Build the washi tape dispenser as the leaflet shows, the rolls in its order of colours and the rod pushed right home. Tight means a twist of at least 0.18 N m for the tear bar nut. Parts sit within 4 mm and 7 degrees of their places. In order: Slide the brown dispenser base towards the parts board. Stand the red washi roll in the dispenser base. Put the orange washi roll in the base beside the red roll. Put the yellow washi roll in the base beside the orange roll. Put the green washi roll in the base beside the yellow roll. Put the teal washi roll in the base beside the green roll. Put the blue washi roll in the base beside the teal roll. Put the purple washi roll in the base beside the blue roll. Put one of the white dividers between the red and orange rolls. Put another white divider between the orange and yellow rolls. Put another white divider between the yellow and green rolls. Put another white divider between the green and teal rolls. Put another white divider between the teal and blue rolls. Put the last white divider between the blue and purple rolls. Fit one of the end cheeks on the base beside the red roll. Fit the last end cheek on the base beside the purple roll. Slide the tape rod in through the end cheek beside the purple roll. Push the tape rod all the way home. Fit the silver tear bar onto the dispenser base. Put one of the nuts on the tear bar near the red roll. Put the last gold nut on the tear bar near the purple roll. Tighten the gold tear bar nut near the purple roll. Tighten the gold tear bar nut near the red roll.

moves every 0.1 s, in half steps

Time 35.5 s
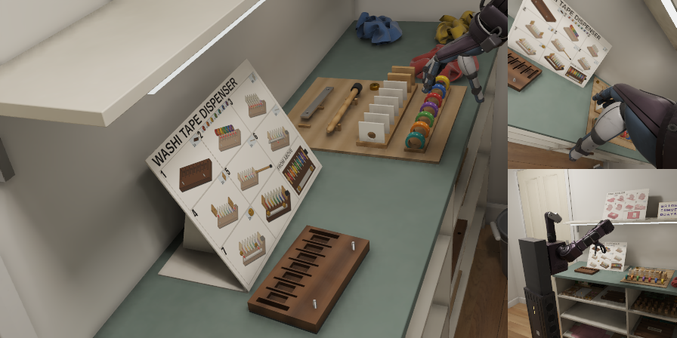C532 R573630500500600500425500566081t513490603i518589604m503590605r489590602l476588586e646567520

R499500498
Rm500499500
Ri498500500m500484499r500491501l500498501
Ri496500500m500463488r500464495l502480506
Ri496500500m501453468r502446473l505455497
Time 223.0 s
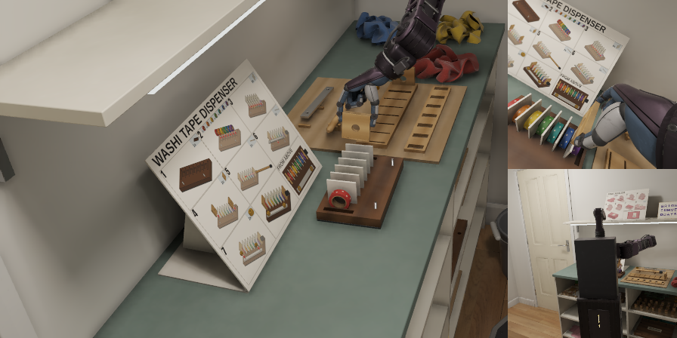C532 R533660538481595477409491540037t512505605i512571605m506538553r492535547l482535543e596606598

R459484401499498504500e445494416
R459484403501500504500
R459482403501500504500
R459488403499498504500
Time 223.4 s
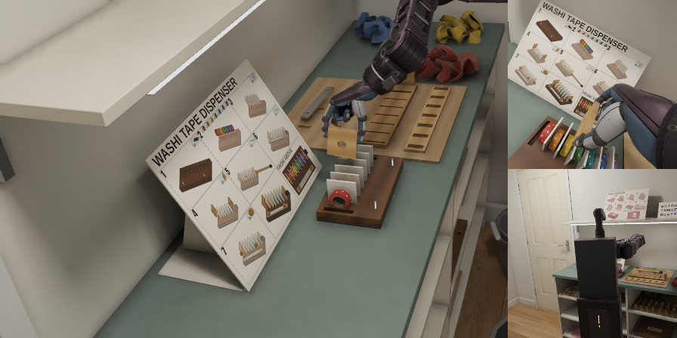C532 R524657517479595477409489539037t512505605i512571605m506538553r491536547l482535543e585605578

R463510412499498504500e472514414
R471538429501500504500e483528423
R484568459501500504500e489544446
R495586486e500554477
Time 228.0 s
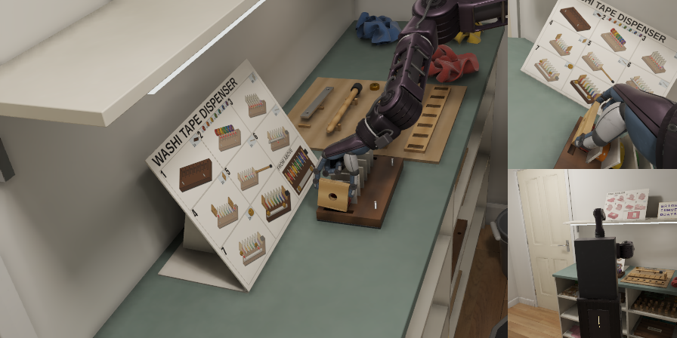C532 R517675502476595478409487539037t512505605i512571605m506538553r491536547l482535543e581618560

R507502498
R509500498
R509500498
R509500496
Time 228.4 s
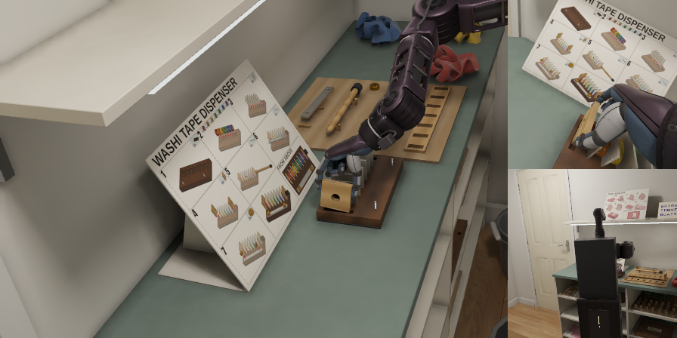C532 R519676502476595478409486539037t512505605i512571605m506538553r491536547l482535543e581619561

R509500496
R507500496
R505502495501500496500
R501504494502500492500
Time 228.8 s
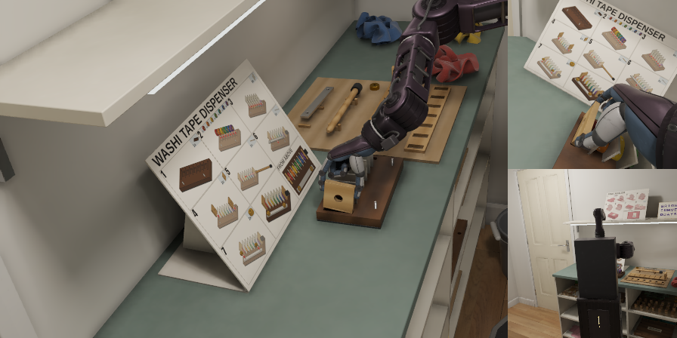C532 R520676501477595478409487539037t512505605i512571605m506538553r491536547l482535543e581619560

R497504495501500488500
R495504497500500484500
R494506499500500485500
R496506501496500491500
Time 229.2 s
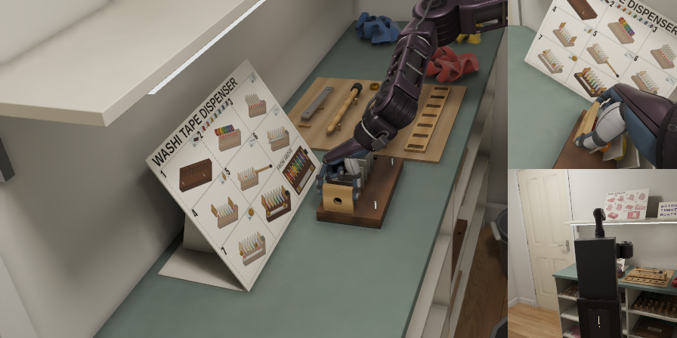C532 R519678501487597478408497539037t511505605i512571605m506538553r491536547l482535543e581619558

R498508500497500495500
R500508500
R502506499
Rt502522498
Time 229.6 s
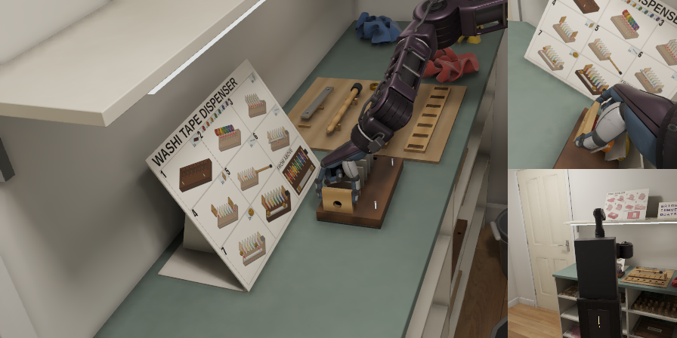C532 R519680501489597477408499539037t511505605i512571605m506538553r491536547l482535543e581620558

hold
hold
Rt501512499i501487499
R500496498t500501500i500499500
Rt500498500i500502500e499490498
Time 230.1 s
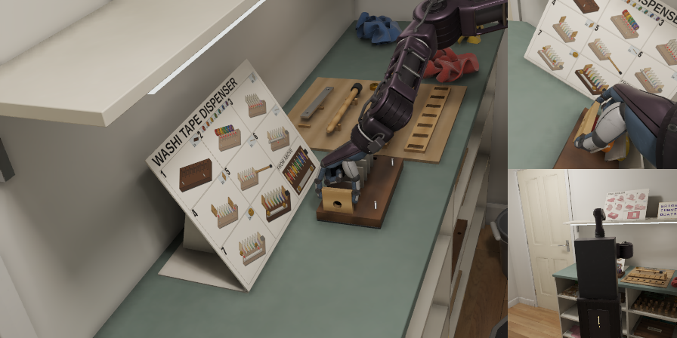C532 R519679501489597477408499539039t512503605i512572605m506538553r491536547l482535543e581620558

R502494499t500497500i500504500
R502482499t500491500i500510500m500499502r500500501l500500501
R504468501t501488499i501514499m500499505r500499503l500499503
R506452508t501493499i501510499m500499506r501497504
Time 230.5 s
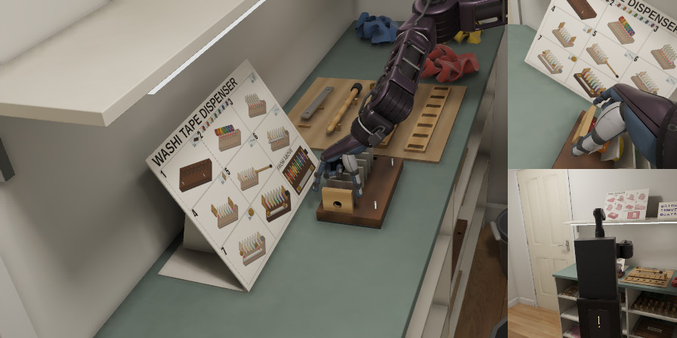C532 R519675501489597477408499539056t512493604i512585605m506537556r491535549l482534545e580617558

R511444521m500500505r500498505l501499504
R524464552m499500504r500500503l500500503
R536488577m499500503r500500502e516482581
R542500593t500499500m500500502r500500502l500500501e527484596
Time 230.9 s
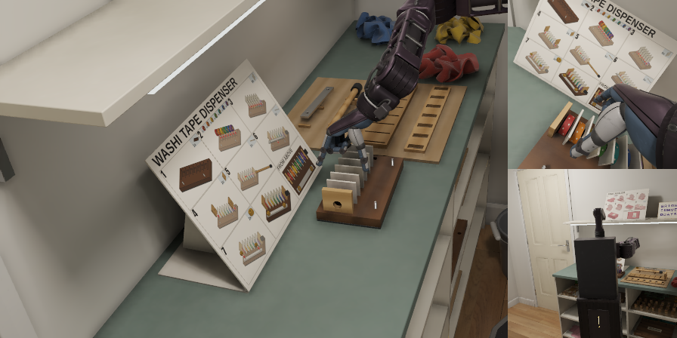C532 R524668514489597477408499539057t512492604i513587604m505536561r492534553l481534548e582612571

R545502598500502498500l500500501
R547502599500502498500r500500502
R545502598
R547504599l501500501e558490589
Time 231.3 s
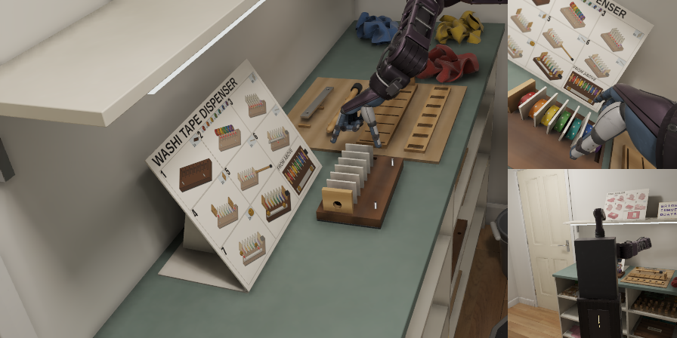C532 R534669536489597477408499540058t512491604i513587604m505536562r492534555l481534549e592611592

R545502596r500500501l501499501
R545502596
R545504596
R545502596500502500500e580494566
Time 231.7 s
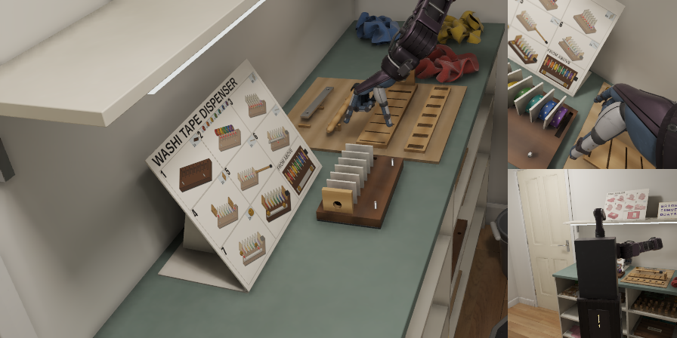C532 R544670557489597477408499540058t512491604i513587604m505536562r492534556l482533550e607610609

R545502598
R545502596
R545502598
R544502596
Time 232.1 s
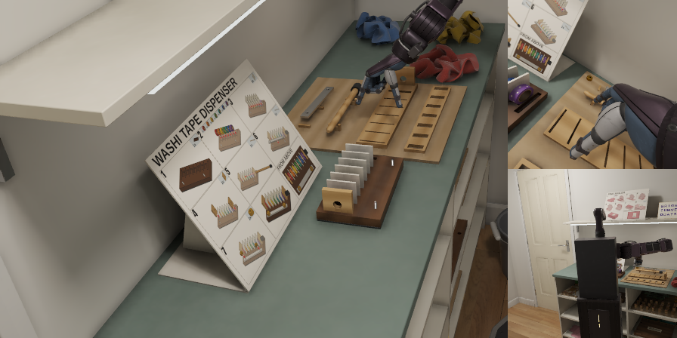C532 R553670579489597477409499541058t512491604i513587604m505536562r492534556l482533550e627609621

R543502598
R545502598
R545502598500502500500
R544502596
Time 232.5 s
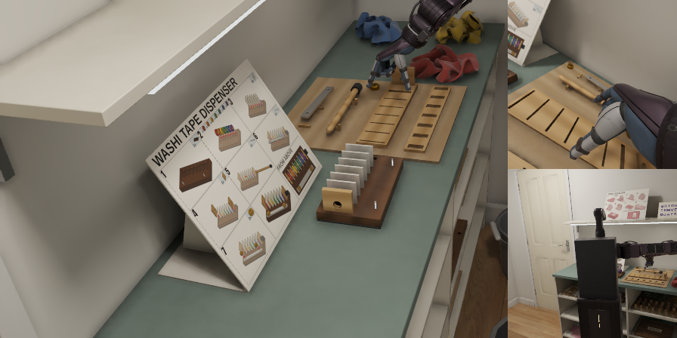C532 R563671601488597477409499541058t512491604i513587604m505536562r492534556l482533550e647609627

R543502598
R543502598
R543502598
R544502596
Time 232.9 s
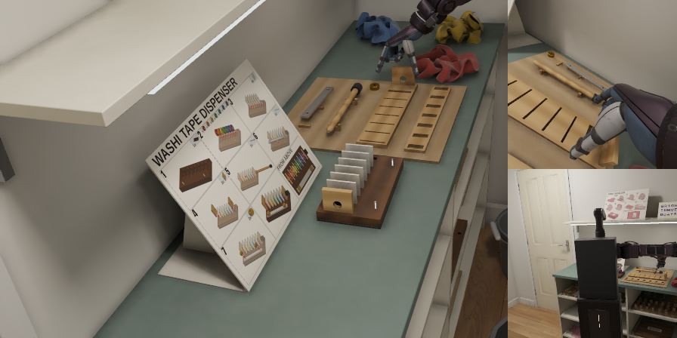C532 R573672622488596476409499542058t512491604i513587604m505536562r492534556l482533550e662609627

R539502589500502498500
R531502566
R520500542e516506496
R508500518e509506496
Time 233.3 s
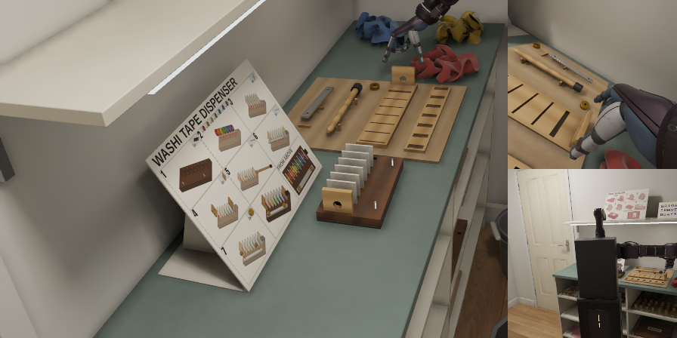C532 R579672636489597476409500542058t512491604i513587604m505536562r492534556l482533550e668610627

hold
hold
hold
hold
R500498498
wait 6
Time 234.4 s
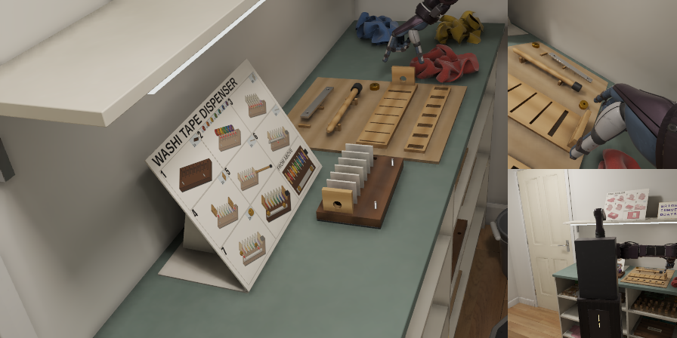C532 R579672636489597477409500542058t512491604i513587604m505536562r492534556l482533550e668610627

R497500497
hold
hold
hold
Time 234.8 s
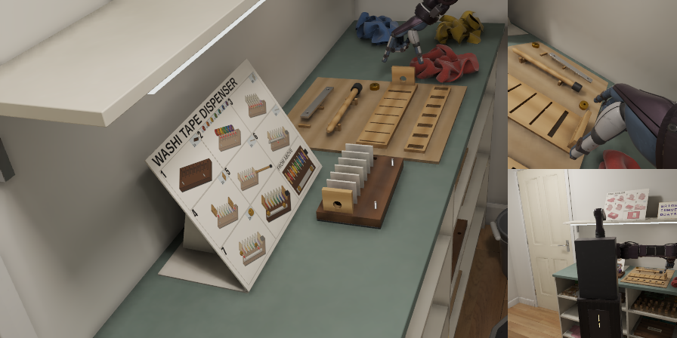C532 R578672636489597477409500542058t512491604i513587604m505536562r492534556l482533550e668610627

R501532496t500514501i500488501
R501560494
R501546496t500512500i500488500
Rt500508499i500492499
